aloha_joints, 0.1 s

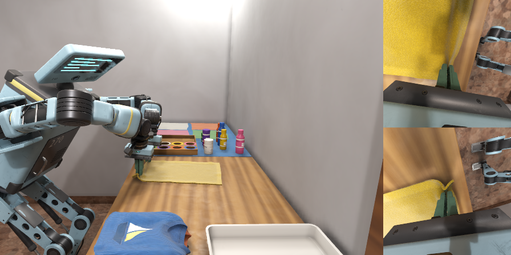R joints 141 26 -117 103 -72 63 -20, 489 -82 26, -6 12 -99, -100 2 7, 4. L joints 124 29 -95 103 95 -80 -18, 489 80 25, -7 -12 -99, -100 1 7, 4. Torso joints 304. Base. Camera 775 -1093 455, -6 97 -22, 100 7 2
[2.160, 0.513, -1.652, 1.790, 1.655, -1.399, -0.307, 0.03, 2.464, 0.445, -2.036, 1.798, -1.250, 1.105, -0.342, 0.03, 0.304, 0.000, 0.000, 0.000]

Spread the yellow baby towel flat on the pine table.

[2.162, 0.478, -1.627, 1.683, 1.757, -1.470, -0.379, 0.01, 2.442, 0.430, -1.995, 1.692, -1.131, 1.206, -0.441, 0.01, 0.304, 0.000, 0.000, 0.000]
